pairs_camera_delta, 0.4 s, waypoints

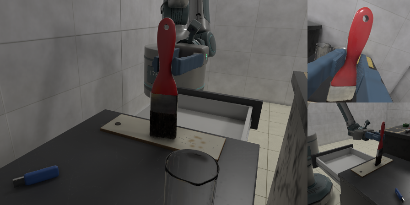R 15 -82 505, -50 34 -79, -86 -23 45, 27. Camera 293, 3 -93 -36

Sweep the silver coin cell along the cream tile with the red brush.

position x=+0 y=+1 z=+1 grip=-15
